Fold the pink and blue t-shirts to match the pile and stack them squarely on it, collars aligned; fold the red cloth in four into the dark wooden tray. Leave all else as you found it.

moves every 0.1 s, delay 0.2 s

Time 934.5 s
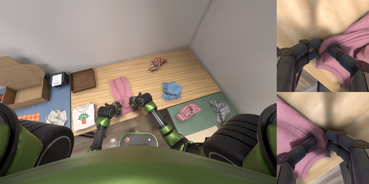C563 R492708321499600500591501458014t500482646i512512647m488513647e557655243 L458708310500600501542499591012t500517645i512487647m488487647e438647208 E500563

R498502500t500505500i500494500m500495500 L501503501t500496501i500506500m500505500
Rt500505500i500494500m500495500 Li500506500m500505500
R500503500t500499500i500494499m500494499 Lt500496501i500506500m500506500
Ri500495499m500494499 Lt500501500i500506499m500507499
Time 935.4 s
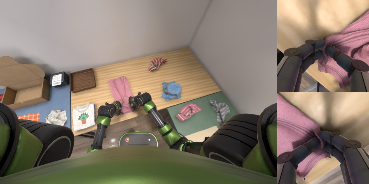C563 R491708322499600500591501458000t500488645i512503647m488503647e556655244 L459708311500600501542499591000t500512645i512496647m488496647e438647209 E500563

Rm500480488
R500501499 Li500523486
hold
R500500500 L500501499
R500495501 L500496499
R499488502 L500489501
R497478506500499499500 L499479504
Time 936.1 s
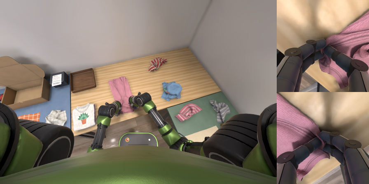C563 R491708322500600500591500458000t500489644i512503646m488502646e556655243 L459708311500600500542500591000t500510644i512498647m488496647e438647209 E500563

R495470509 L498471508499499500500
R493467513 L496467512
R492466516 L494467516
R491468521 L492468521
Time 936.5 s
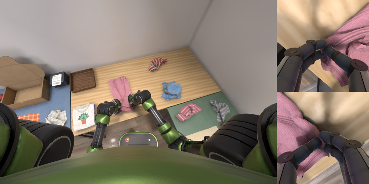C563 R490702324500600500591500458000t500489644i512503646m488502645e555655245 L458702312500600500542500591000t500509644i512498647m488496647e439648210 E500563

R490470524 L491470524
R490473527 L490473527
R490475528 L489476529
R489477530 L488478530
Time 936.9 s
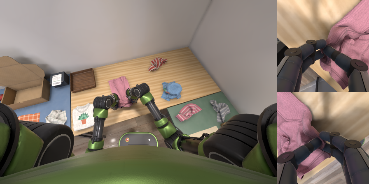C563 R487692330501600500591499459000t500489644i512503646m488502645e551655252 L456692319500600499541500591000t500509644i512498647m488496647e442650217 E500563

R488479531 L488479532
R487482533i500477486 L488482533
R487485533 L487485534
R487489534501500500500 L487489534
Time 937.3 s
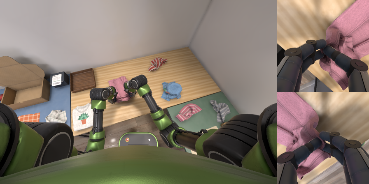C563 R484684340501600499591499458000t500489644i512503646m488502645e545653262 L452685328500600499541501591000t500509644i512498647m488496647e444653228 E500563

R487492535 L487492535
R487494536 L487495535
R487496536 L486496536
R487499536 L486499536
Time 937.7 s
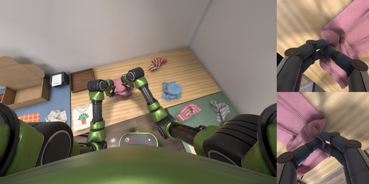C563 R479681351501600500591499458000t500489644i512503646m488502645e539650272 L448681340500600499541501591000t500509644i512498647m488496647e444655241 E500563

R487502535 L486502536
R487506535 L487506535
R487509534 L487509534
R488512533 L488512533
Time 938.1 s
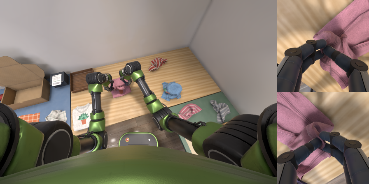C563 R475681363501600500591499458000t500489644i512503646m488502645e534645282 L443682351500600499541501591000t500509644i512498647m488496647e444654253 E500563

R489514532 L488515532
R489517531 L489517531
R489519530 L489520530
R490522529 L489523529
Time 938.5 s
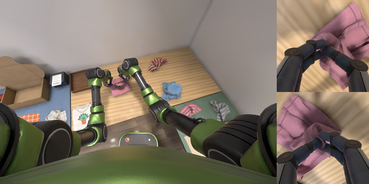C563 R471685374501600500591499458000t500489644i512503646m488502645e529639291 L439686362500600499541501591000t500509644i512498647m488496647e442653263 E500563

R491524527 L490525527
R492527524 L491527524
R492528521 L492528521
R494526516 L494526516
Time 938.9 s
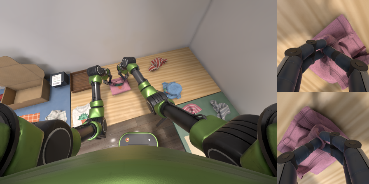C563 R467693383501600500591499458000t500489644i512503646m488502645e525632299 L435693372500600499541501591000t500509644i512498647m488496647e441651271 E500563

R495520512 L496520512
R498512506 L498513506
hold
R501501500 L500501500501500500500
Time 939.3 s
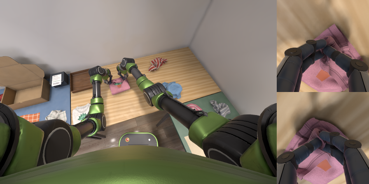C563 R465701389501600500591499458000t500490644i512503646m488502645e521622307 L433702377500600499541501591000t500509644i512498647m488496647e440649276 E500563

hold
hold
hold
R502499499 L502499500
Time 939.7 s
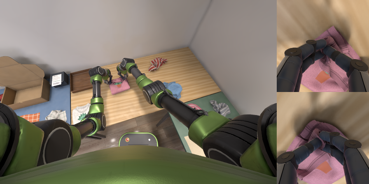C563 R465702390501600500591499458000t500490644i512503646m488502645e520620310 L433703378500600499541500591000t500509644i512498647m488496647e439649276 E500563

R504499499 L504499501500501500500 B500500502
R508499499500501500500 L507499502 B500500505
R511499500500502500500 L510499503500502500500 B500501507
R515499501500503500500 L513499504500502500500 B500501509
R518499502500503500500 L517499505500503500500 B500501512
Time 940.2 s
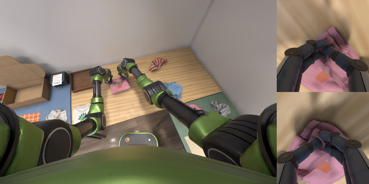C563 R466702390501600500591499458000t500490644i512503646m488502645e521620309 L434703378500600499542500591000t500509644i512498647m488496647e440649277 E500563

R522499502500503500500 L520500506500504500500 B500501515
R525499501500504500500 L524499507500504500500 B500501516
R528499502500504500500 L526499507500504500500 B500501518
R531499502500505500500 L529499508500505500500 B501501520
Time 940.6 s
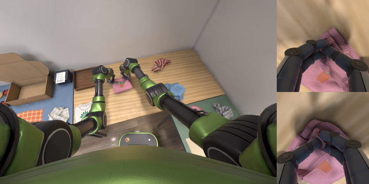C563 R471702391501600500589499455000t500490644i512503646m488502645e524624308 L439703380500600499545501589000t500509644i512498647m488496647e441649279 E500563

R534499502500505500500 L531499508500505500500 B501501521
R535499502500506500500 L534499509500506500500 B500501522
R537499502500506500500 L535499509500506500500 B500502523
R538499500500506500500 L537498508501506500500 B500502524
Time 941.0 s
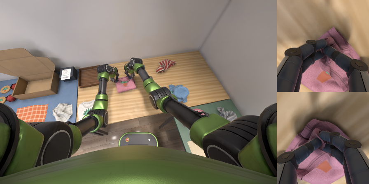C563 R481702392501600500587499450000t500490644i512503646m488502645e529628305 L448703383500600499550501587000t500509644i512498647m488496647e443647282 E500563

R539499500500506500500 L537499507501506500500 B500502525
R540500500500507500500 L538500507501506500500 B500501525
R540499499500507500500 L539499507500507499500 B501501525
R540499498500507500500 L539499506500507499500 B501501525
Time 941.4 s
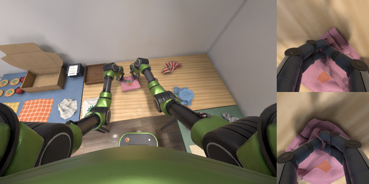C563 R493702393500600500583500445000t500490644i512503646m488502645e535633302 L460703386500600499555501583000t500509644i512498647m488496647e446646285 E500563

R539500497500506500500 L538499505500507500500 B500502525
R538500497500506500500 L537499504500506500500 B500502523
R536499496500506500500 L535499503500506500500 B500501522
R534499496500505500500 L533499503500505499500 B500501521
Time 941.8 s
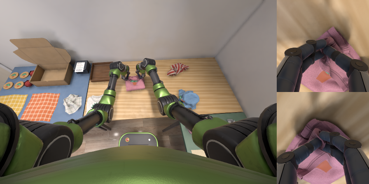C563 R505702392500600500579500438000t500490644i512503646m488502645e541637298 L472703388500600499562501579000t500509644i512498647m488496647e450644288 E500563

R532500496500505499500 L532499502500505500500 B500501520
R530499496500505499500 L529500501500505500500 B501501518
R526499496500505499500 L526499501501504500500 B501501516
R523499496500504500500 L523500501501504500500 B500501514
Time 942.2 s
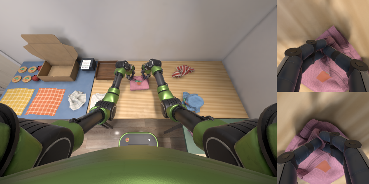C563 R516702392500600500575500434000t500490644i512503646m488502645e545640295 L482703390500600499566501575000t500509644i512498647m488496647e454642292 E500563

R520499496500503500500 L520499500 B500501512
R516499496500502500500 L516498499500503500500 B500501510
R513499497500502500500 L513499499 B500500508
R509500498 L508499500 B500500505
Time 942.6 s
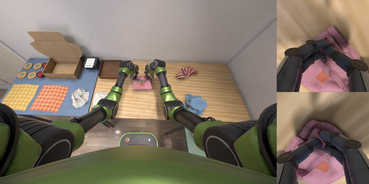C563 R524702390500600500572500431000t500490644i512503646m488502645e548642292 L490703390500600500569500572000t500509644i512498647m488496647e457640293 E500563

L505500499
hold
hold
L500499499
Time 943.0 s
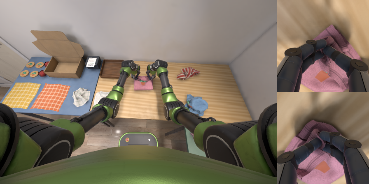C563 R526702390500600500571500430000t500490644i512503646m488502645e549642292 L492703390500600499570501571000t500509644i512498647m488496647e457639294 E500563

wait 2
R499500500t500526485i500479487m500482489 L499499499t500474485i500521488m500522488
R499501500t500515493i500491494m500493495 Lt500486492i500509493m500510493
R498501501500500501500t500498499i500508499m500510500 L499499499501500499500t500503499i500491499m500493499
R498501501500500502500t500490501i500516500m500517501 L500500500501500498500t500512501i500483500m500484500
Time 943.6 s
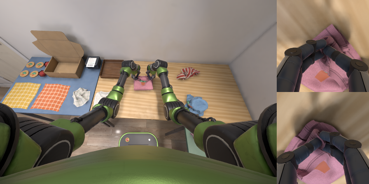C563 R526702390500600500571500430000t500489644i512503646m488502645e549642292 L493703390500600499570501571000t500509644i512498647m488496647e458639295 E500563

R498500502501500503500t500487502i500517500m500518501 L501500501501500497500t500514502i500482500m500483500
R498500503501500504500t500488503i500514501 L501500503500500497500i500486501
R498499504500500504500t500495501i500506500m500505500 L502499504500500496500t500504501i500495501m500495501
R498499504500500505500t500499500i500501500 L502499504500500495500
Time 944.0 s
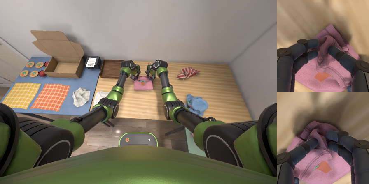C563 R526703391498600500571501430020t500481645i512517646m488518646e549642292 L493703391502600500570498571020t500520645i512482646m488482646e457640294 E500563

R497498504501500506500t500502499 L502498504501500494500t500497500i500502500m500502500
R497499504502500506500t500505498i500497499m500497499 L502498505502500494500t500492497i500506498m500506498
R497498506503500506500t500509497i500494498m500494498 L503498507503500494500t500490497i500508498m500508498
R496498509503500506500t500511497i500492498m500492498 L503499509503500494500t500494498i500505499m500505499
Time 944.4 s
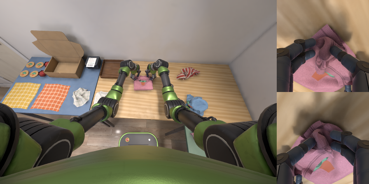C563 R525703392492600500571506430025t500479645i512521646m488521646e550641294 L494703392507600500570495571023t500520645i512480647m488480647e457639295 E500563

R496498512504500506500 L504498512504500494500t500499500i500502500m500501500
R496498515505500505500t500503500i500497500m500497500 L504498515505500495500t500502501
R496498517506500504500 L503499516506501496500t500502502i500499501m500499501
R497499518507500503500t500498501i500501501m500501501 L503499517507501497500t500502502m500499501
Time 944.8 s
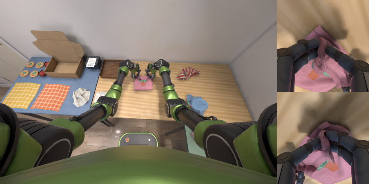C563 R523702396486599504570513430007t500489642i512514644m488514644e550640295 L495702396514599504570488571011t500513643i512485645m488485645e456638297 E500563

R498499518508500502500t500497501i500501501m500501501 L502498518508500498500t500502501
R499498518509500501500t500497502i500501501m500502501 L501497518509500499500t500501500
R501496516509500500500t500497502i500501501 L498496517509500499500
R503493515509500500500i500501501 L496493514509500500500
